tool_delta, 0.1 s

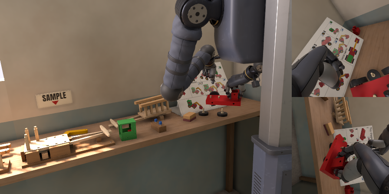R 430 305 1142, 16 85 50, -91 -7 41, 24, tips 14 27 124, 25 65 125, 5 66 126, -10 43 56, -22 42 51. L 352 251 1266, 6 98 16, -33 17 -93, 0, tips 21 -44 80, 17 -48 125, 6 -43 75, -10 -40 66, -22 -39 60. Base. Camera 443, -2 24 97, 100 7 0

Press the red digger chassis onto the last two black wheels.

R499506505502483495485t504532488i497483494m501482492r500500500l501500500 L500500500t501500500i500500500m500500500r500500500l500500501 B500500500
